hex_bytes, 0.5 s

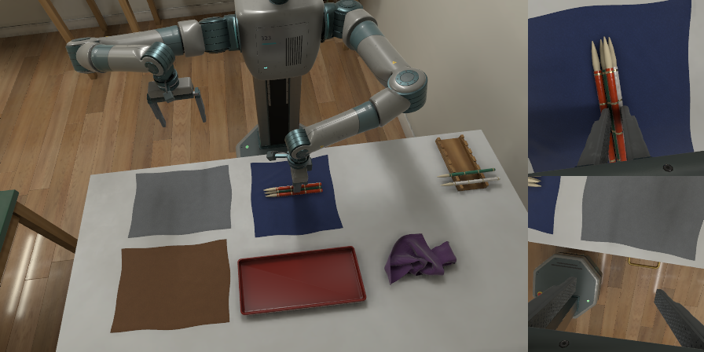R -325 862 742, 0 100 0, -99 0 -11, 128. L 58 1049 575, 0 100 0, -9 0 100, 18. Base. Camera 1934, -5 86 51, 100 6 0

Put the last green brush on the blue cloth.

8008008008008008000007D57F96F57F97FB801D5C800800800
